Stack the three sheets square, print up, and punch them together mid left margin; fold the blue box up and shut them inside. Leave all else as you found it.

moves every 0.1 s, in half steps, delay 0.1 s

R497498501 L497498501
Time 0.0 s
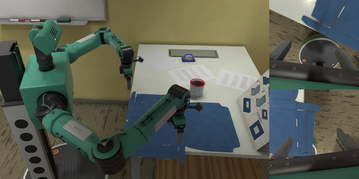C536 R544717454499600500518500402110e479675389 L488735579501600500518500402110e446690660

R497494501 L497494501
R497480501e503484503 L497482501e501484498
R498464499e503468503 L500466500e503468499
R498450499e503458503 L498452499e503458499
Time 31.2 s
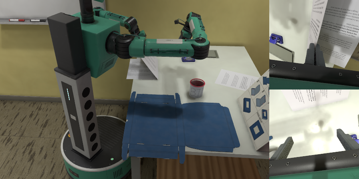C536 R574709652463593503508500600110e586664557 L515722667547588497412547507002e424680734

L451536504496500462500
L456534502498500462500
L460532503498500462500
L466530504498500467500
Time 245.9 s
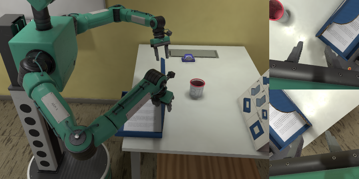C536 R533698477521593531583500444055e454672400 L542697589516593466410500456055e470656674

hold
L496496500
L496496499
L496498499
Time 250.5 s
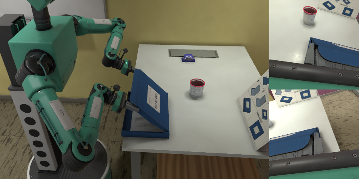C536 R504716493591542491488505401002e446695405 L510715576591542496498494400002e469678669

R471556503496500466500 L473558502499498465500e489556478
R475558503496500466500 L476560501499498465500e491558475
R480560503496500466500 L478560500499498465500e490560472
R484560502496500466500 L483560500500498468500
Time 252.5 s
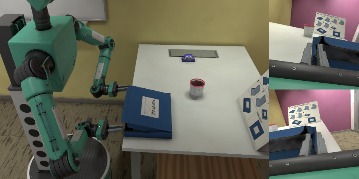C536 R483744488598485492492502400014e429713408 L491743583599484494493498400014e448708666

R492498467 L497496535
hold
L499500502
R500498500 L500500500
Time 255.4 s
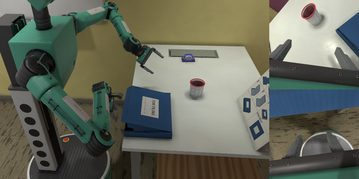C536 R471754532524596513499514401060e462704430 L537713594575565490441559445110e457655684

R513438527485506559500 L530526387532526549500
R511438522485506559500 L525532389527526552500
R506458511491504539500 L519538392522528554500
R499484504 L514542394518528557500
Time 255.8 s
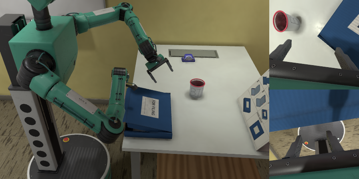C536 R474741537485599502492501400060e473698443 L544720572545589495414542471110e483648660

L506544399514528557500
L498546407509526559500
L495550421506524561500
L492552428504524560500
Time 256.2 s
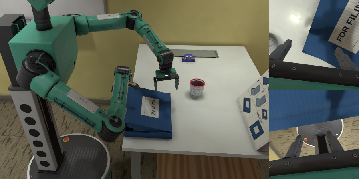C536 R474741537482598501492500400060e474698444 L547730552504600499400504492110e497651632

L488552439500522558500
R498498499 L486548449499520556500
L488530470499512536500
hold
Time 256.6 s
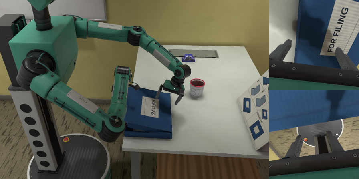C536 R474741537483598501492500400060e474698444 L545741539462593503408462507110e501665604

hold
hold
hold
hold
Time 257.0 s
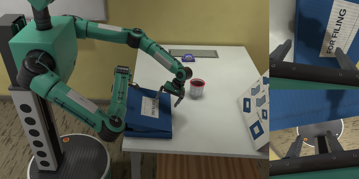C536 R474741537483598501492500400060e474698444 L544741539461592503408461507110e501667600

L494514500e500504489
R500500500 L488530502
R514504497500498504500 L484536502501500498500
R526508493500498506500 L481532503500498496500
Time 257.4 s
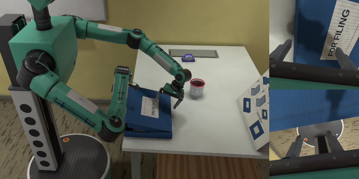C536 R474741537482598501492500400060e474698444 L543746539461592503408461507110e501668599

R530506495 L487518501
R525504497
R524504499501500498500
R522506498500500496500
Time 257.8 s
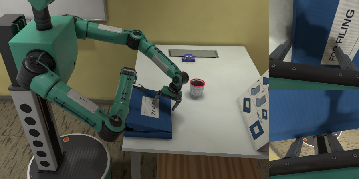C536 R480742536480598501493500400060e474697444 L541749539463593502407463507110e500670602

R522510498499500487500
R522516498499500480500
R522518498499500476500
R522518498498500471500
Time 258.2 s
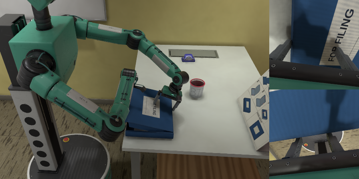C536 R485746536489599501493500400060e474697444 L542749540463593502407463506110e501670602

R525516497497500469500
R525516497497500469500e503494497 L492498499
R518510498497500480500
R509504499499500491500
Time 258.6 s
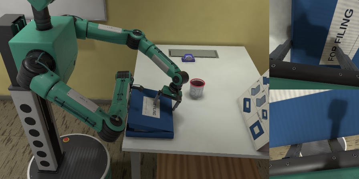C536 R489749536509600499493500400060e474696443 L542749540464593502407464506110e501670602

hold
hold
R503500499500500496500 L490504498499502497500
R500500500 L490510498499502491500
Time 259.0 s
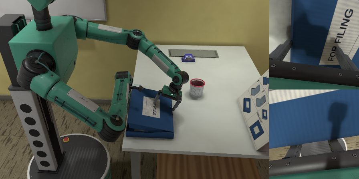C536 R489749536510599499493500400060e475696443 L542749540464593502407464506110e501670602

L489514500499500487500
R502500501 L489518500499500487500
R506498500500500496500 L489526500500500485500
R507496499499500491500 L489530500500500485500e498502516
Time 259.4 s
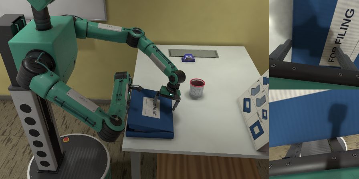C536 R489750536511599499493500400060e474696443 L542750539473596502404473507109e501669606

R509492499499500480500 L489534500499500487500
R509490499498500471500 L489534500
R509492499497500464500 L489526500
R513492499497500464500 L488524502
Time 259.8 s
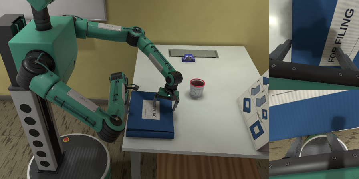C536 R488750536524597498493500400060e474697443 L542752539480598501402480507110e501668608

R513492499499502476500 L487522501
R513496499
hold
hold
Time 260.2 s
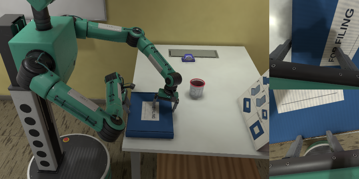C536 R491749535537593497493500400060e474697444 L541754539479598501403479507110e500669608

hold
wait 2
R497498501
hold
hold
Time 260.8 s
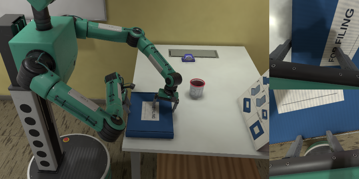C536 R490749536537593498493500400060e474697444 L541754539479598501403479507110e500669608

hold
R478470491e505486493 L502466505
R459444479e505476483 L508424512
R456434459 L509394521
R463444440 L496400533
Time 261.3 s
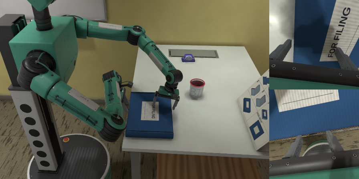C536 R487744534537593498493500400060e475694442 L542747540479598501402479507110e501665610

R473450427 L482418551
R476452424 L466438568e489460577
R476452424e475462423 L454458583e479468591
R476452426e470458424 L446470588e471476594
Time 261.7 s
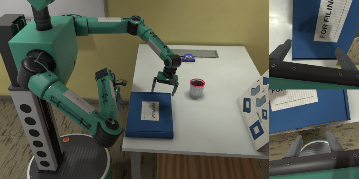C536 R480733519537593498493501400060e471689429 L539730550480598501402480507110e500655624

R476452426e464458423 L443476589
R477456428 L443476589
R486472454 L443478589
R494488483 L443478589
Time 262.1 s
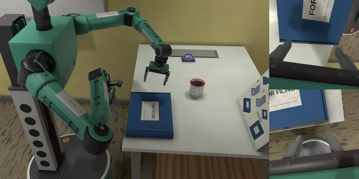C536 R476723504537593498493501400060e464681413 L527724568480598501402480507110e492650645

L443478589
R499500502 L447480584e446484571
L466486553
L486494520
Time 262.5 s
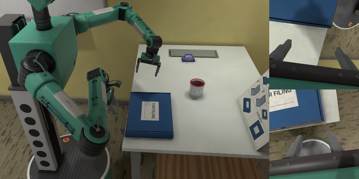C536 R475722502537593498493500400060e462679411 L516720586480598501402480507110e480647663

hold
hold
hold
hold
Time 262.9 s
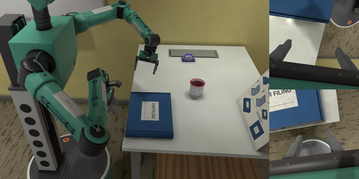C536 R475722502537593497493500400060e462679411 L514719589480598501402480507110e478647665

hold
hold
hold
hold
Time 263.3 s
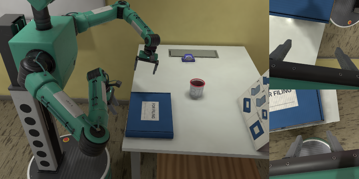C536 R475722502537593497493500400060e462679411 L514719589479598501402479507110e478647665

hold
hold
hold
hold
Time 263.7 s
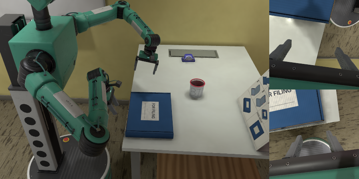C536 R475722502537593497493500400060e462679411 L514719589479598501402479507110e479647665

done
